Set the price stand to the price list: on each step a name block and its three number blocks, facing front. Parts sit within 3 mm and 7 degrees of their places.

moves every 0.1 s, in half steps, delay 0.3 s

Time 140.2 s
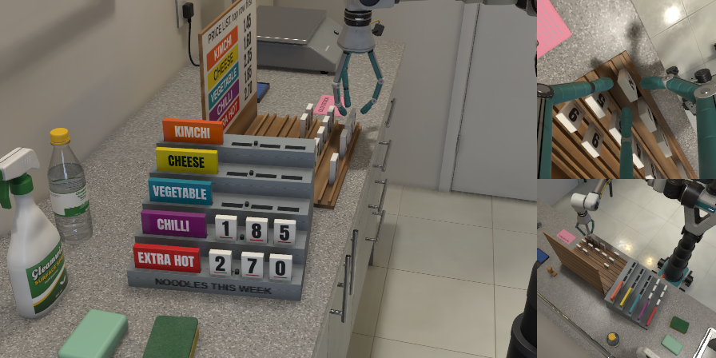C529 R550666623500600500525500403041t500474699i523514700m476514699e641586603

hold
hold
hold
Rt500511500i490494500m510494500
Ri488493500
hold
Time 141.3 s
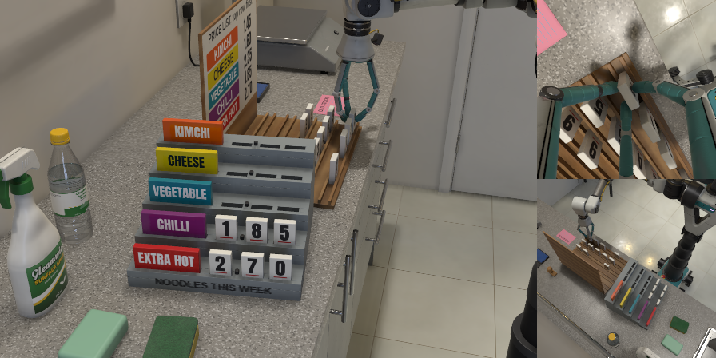C529 R550668623500600500525500403019t500484700i513508700m485508700e641587603

Rt500503499i494496497m505500499
Ri493496498
Ri492496498m505500498
hold
hold
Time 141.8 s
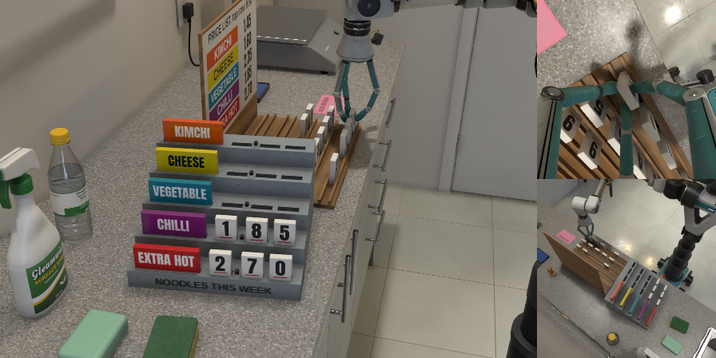C529 R550668623500600500525500403017t500485700i512507699m487508700e641587603

R501474498
R500450496500502500500
R497416492500508500500
R494394484500514500500
R487382472500524500500
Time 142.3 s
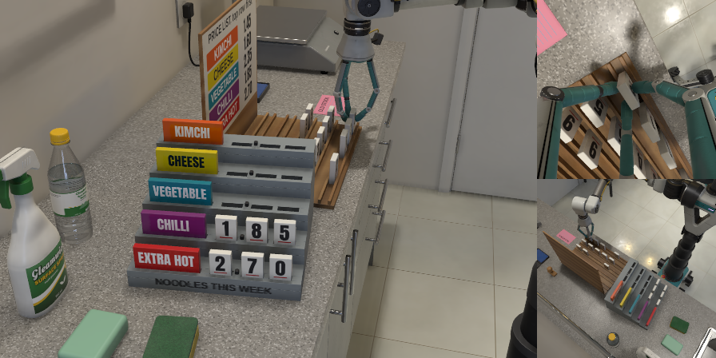C529 R550666623500600500525500403017t500485699i512507700m487508699e641586603

R479380455500534500500
R468388436500542500500
R460400421499544497500
R451414408499544497500
R445426396498540499500
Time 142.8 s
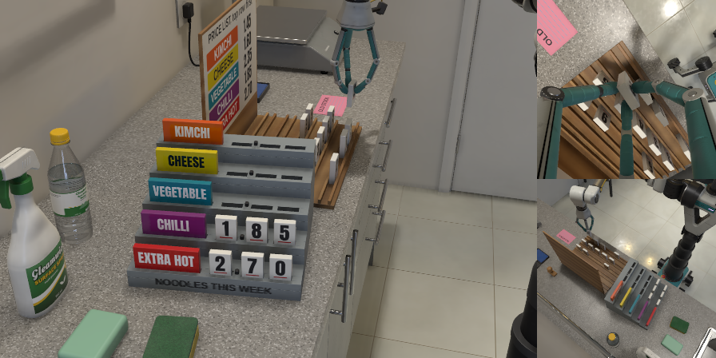C529 R547642616499600500506500400017t500485699i512507700m487508699e637584604

R442438388500538500500e433468501
R440448383500538500500e428464499
R439458382498536499500e422466496
R438466380498534499500e419468493
R436472379497532501500e415470488
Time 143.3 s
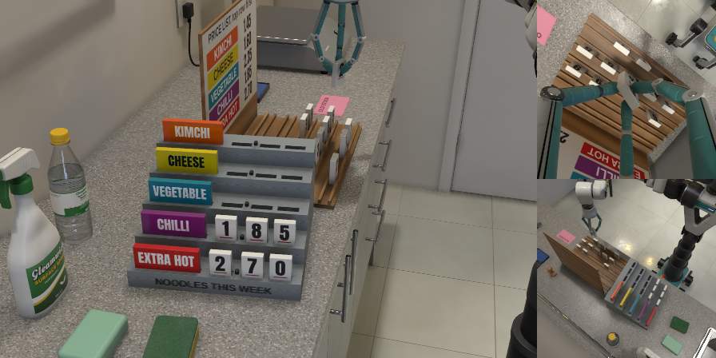C529 R536627597500600500478500402017t500485699i512507700m487508699e623578605

R437478377499532502500e416468485
R437484377499532502500e413466479
R437488377500532500500
R435494376498532499500
R435498376497532501500
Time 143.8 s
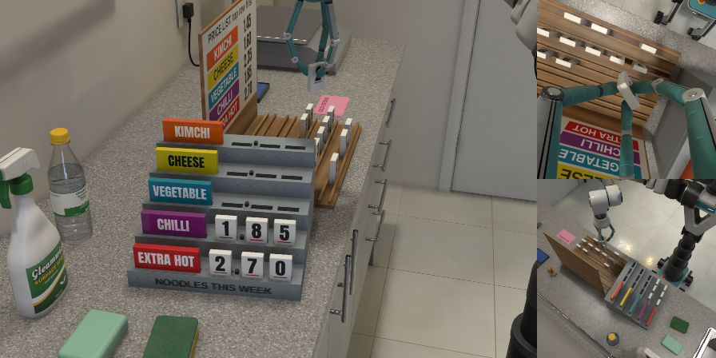C529 R522621571500600500454500411017t500485699i512507700m487508699e603570602

R435504376497532501500
R437508377499532502500e407480454
R437512377499534502500e408480447
R436518379499536502500e408482441
R438526380499538502500
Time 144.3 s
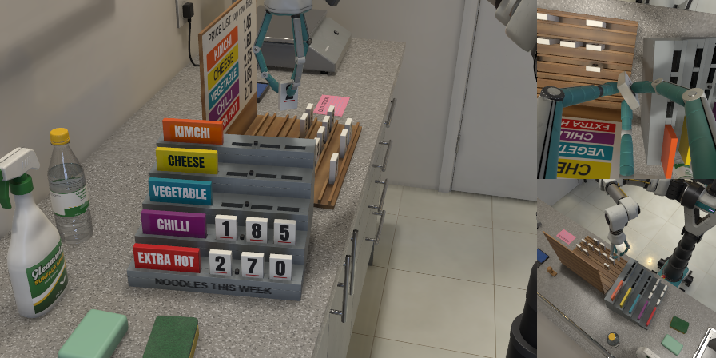C529 R507621545500600500434500425017t500485699i512507700m487508699e580564593

R440534383499540502500
R444544389499540502500
R448554400499538502500
R460566421499530502500e444520451
R472572442499522502500
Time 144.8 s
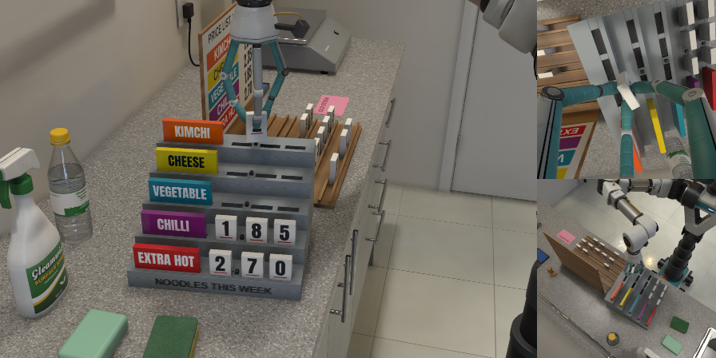C529 R493627520500600500416500446017t500485699i512507700m487508699e560561578

R487564467
R494550484
R499528493
hold
R502500496499500502500
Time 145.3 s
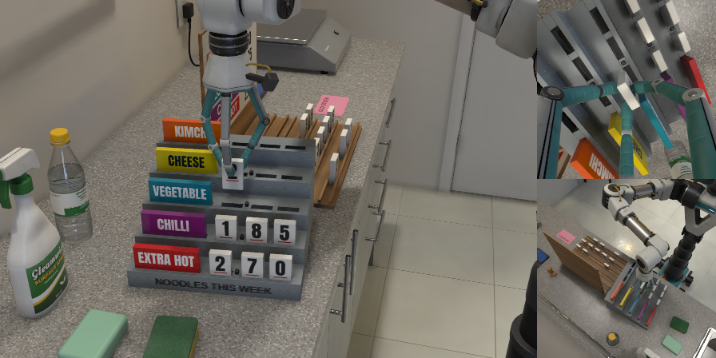C529 R485642506500600500407500463017t500485699i512507700m487508699e551566570

hold
hold
R502504496
R502510496500502500500
R502512496
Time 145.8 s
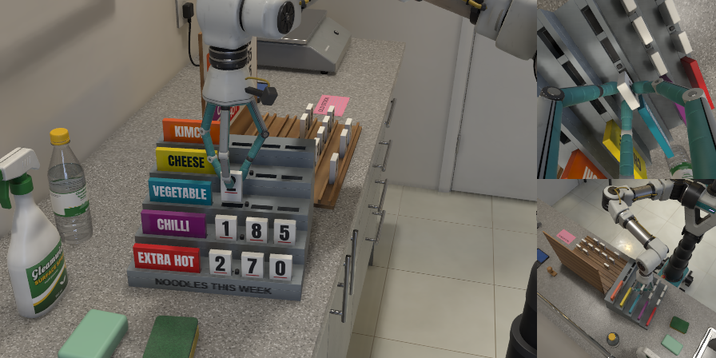C529 R485644506499600499407499463017t500485699i512507700m487508699e551567571

R502510496
R502510496
R502510496
R502512496
R502514496
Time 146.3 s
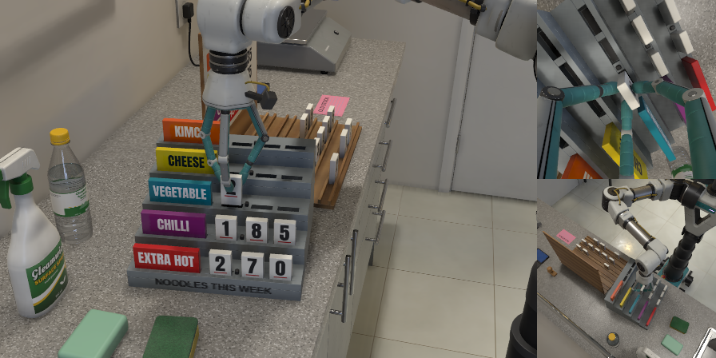C529 R485646505499600499407499463017t500485699i512507700m487508699e550569571

R502514496
R501510498
R501506498
hold
hold
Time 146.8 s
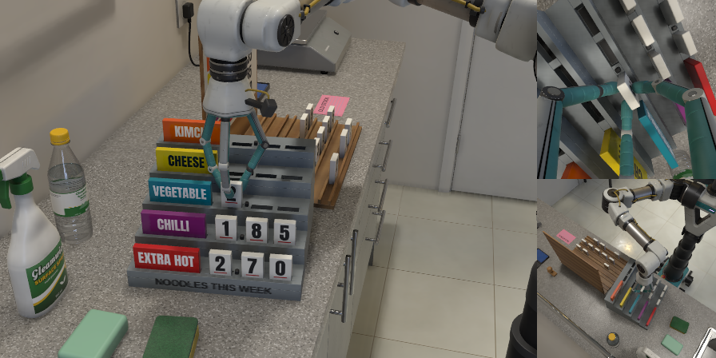C529 R485649505499600499407499463017t500485699i512507700m487508699e550570571

hold
hold
hold
R504500497
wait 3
Rt500489500i511506500m489506500
Rt500491499i510505499m491506499
Rt500491499i509505499m490506499
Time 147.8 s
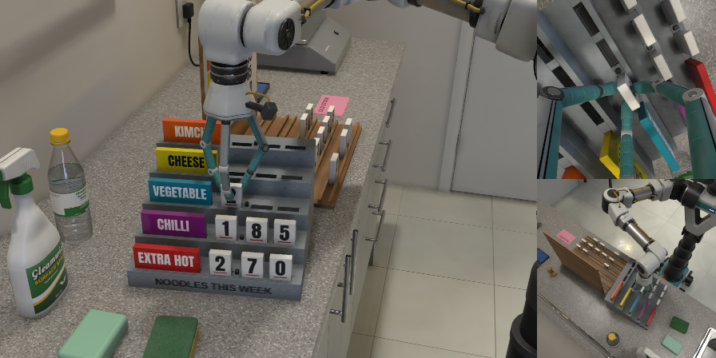C529 R485650505499600499407499463017t500485699i512507700m487508699e550571571

Rt500494500i506504500m495503500
Rt500497501i503502501m498500501
Ri501501501m500499501
Rt500501500i499499500
Rt500501500m501499500
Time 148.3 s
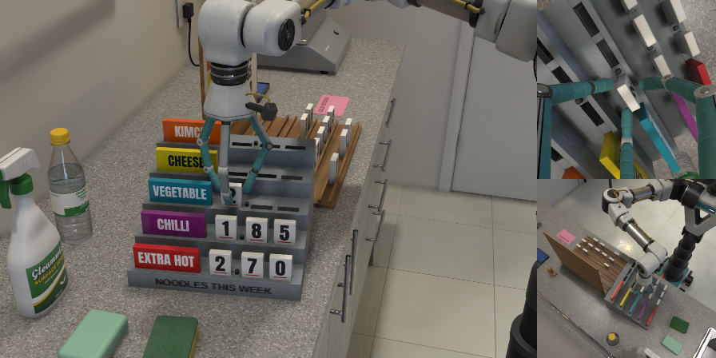C529 R485650505499600499407499463043t500472699i523514699m476515699e550571571

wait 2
R501476498
R503452499500498500500
R506424505500490500500e512464503
R513408515500480500500e520456509
R518412526502468501500
R526426539503460499500
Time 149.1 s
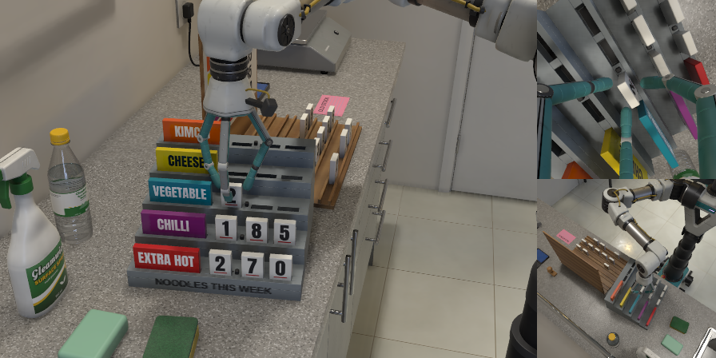C529 R485646506499600499407499463041t500473699i523513700m477513699e551568571

R532446549501456498500
R537460557501454498500
R542472566500454500500
R546482575500454500500
R550494581503454499500e568516557
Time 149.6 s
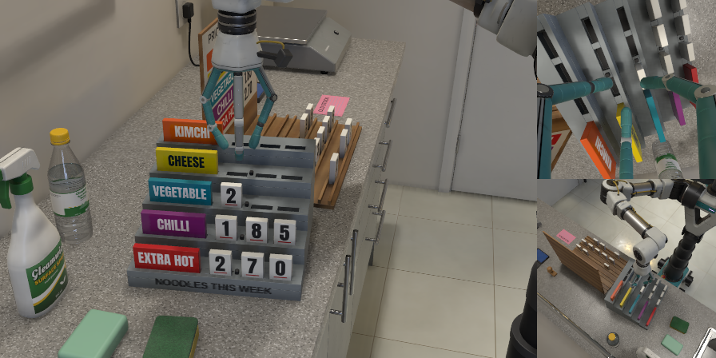C529 R490630513499600499420499440041t500473699i523513700m477513699e558562577

R551506584503452499500e572516554
R555516586503452499500
R556524588501452498500
R556532588501454498500
R554540587500454500500
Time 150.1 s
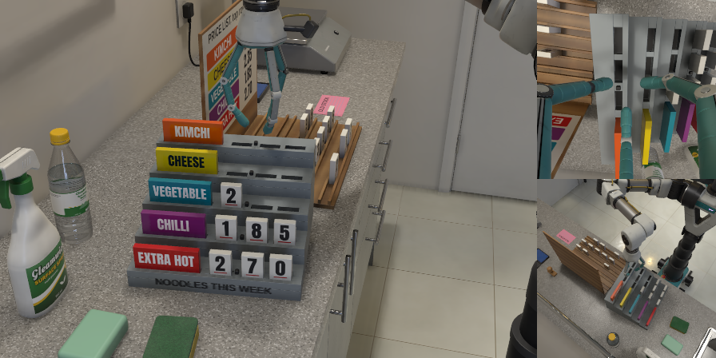C529 R500628531499600500446499416041t500473699i523513700m477513699e573565589

R552546582500452500500
R550550577502452501500
R546552571503452499500e571530527
R542552564503454499500
R535552557503454499500
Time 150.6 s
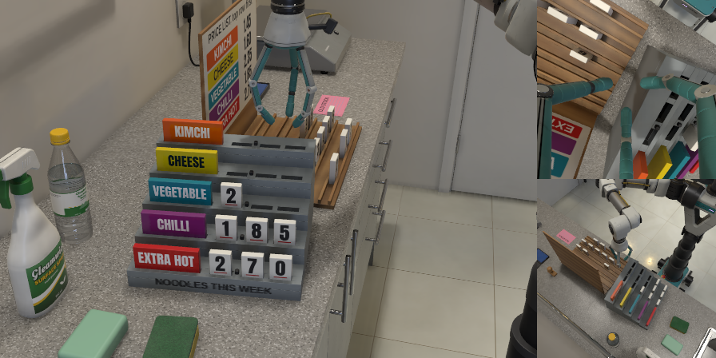C529 R511636550500600499479499402041t500473699i523513700m477513699e591574599

R531556550500456500500
R529562542500460500500
R523568535500466500500
R517562521502478501500
R508548511
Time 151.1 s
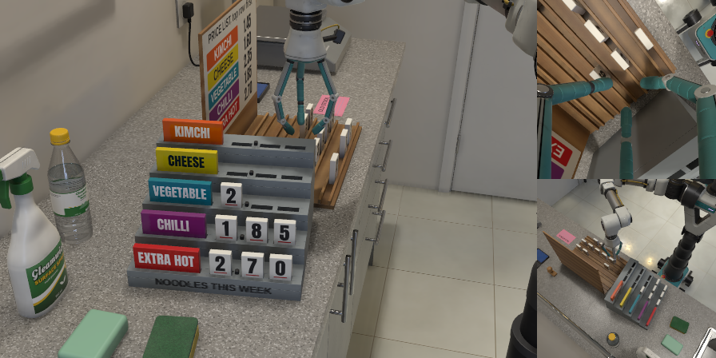C529 R520649564500600500513500401041t500473699i523513700m477513699e604580603

R504526502
R503510499
hold
hold
R502498496
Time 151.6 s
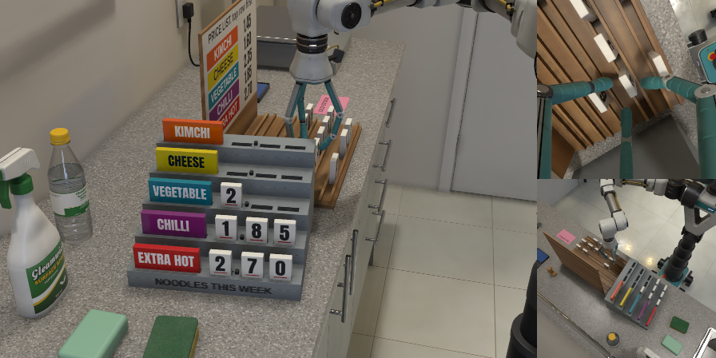C529 R522660568500600500526500403041t500473699i523513700m477513699e607584604

hold
R502508496
R501526498
R501540498
R499542497
R500532496
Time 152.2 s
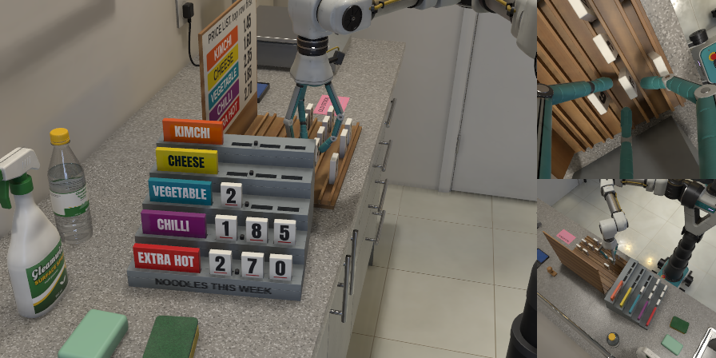C529 R522661568500600500526500403041t500473699i523513700m477513699e607584604

hold
hold
hold
hold
hold
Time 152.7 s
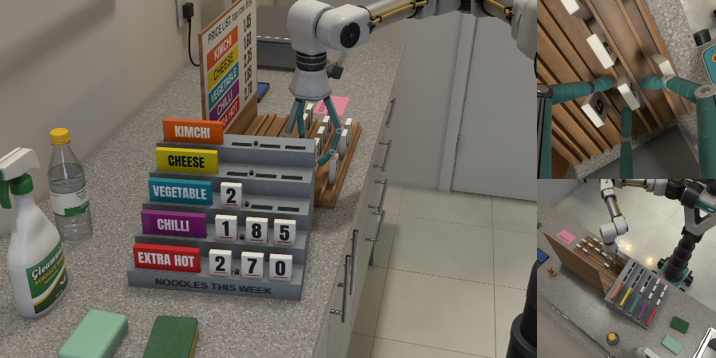C529 R522668568500600500526500403041t500473699i523513700m477513699e606586604

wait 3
Rt500511500i489494500m510495500
hold
Ri491495500m508496500
hold
Ri497498500
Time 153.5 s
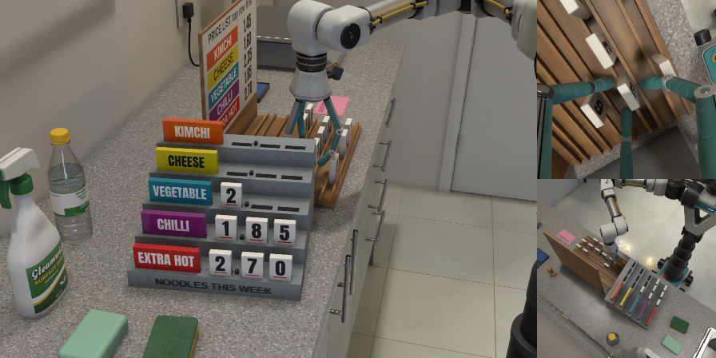C529 R522668568500600500526500403028t500480699i517510700m482510699e606586604

Rt500502500i496498499m502499500
Ri494497498m502498500
Rt500503500i493496498m503498500
Ri493496498
Rt500503500m504500499
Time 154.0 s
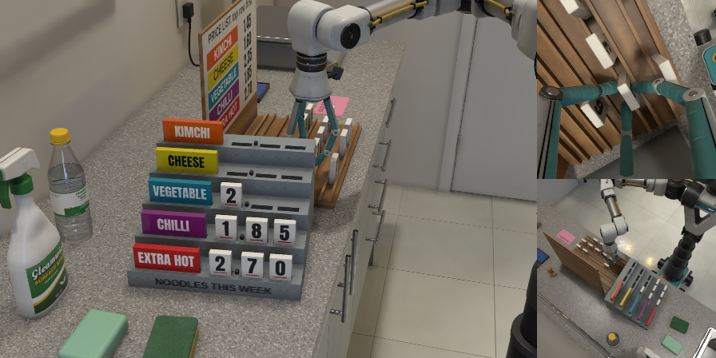C529 R522668568500600500526500403018t500484700i512507700m486508700e606586604

Rt500503499i493495497m505501498
Rm505502498
Rt500502498i493495496
hold
R501486498
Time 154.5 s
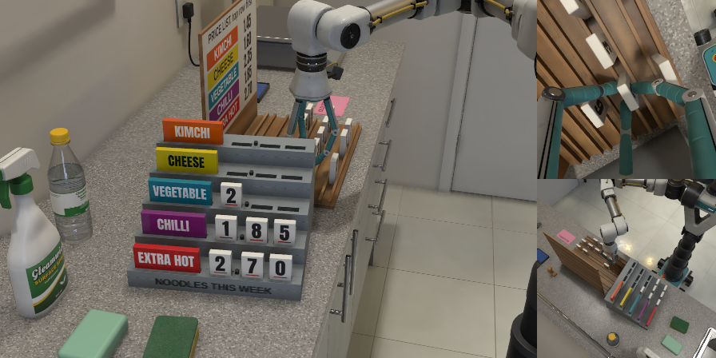C529 R522668568500600500526500403016t500485700i512507700m487507700e606586604

R501466498
R502436496500504500500e504476502
R502410496500508500500
R501390494500516500500
R499378488500524500500
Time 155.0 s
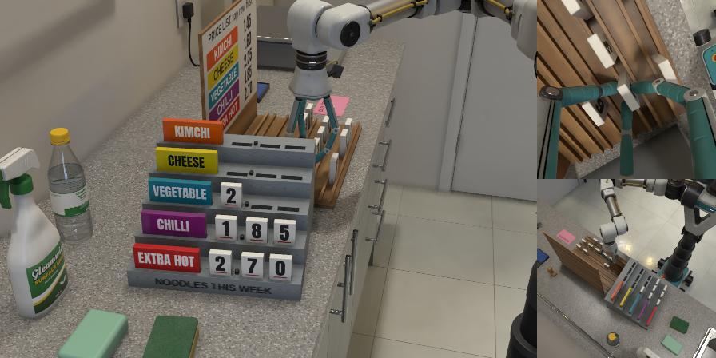C529 R522665568500600500525500403017t500485699i512507699m487508699e606585604

R496380480499534497500
R491386472499540497500
R488400461499542497500e473460492
R485412453500544500500
R481426442500544500500
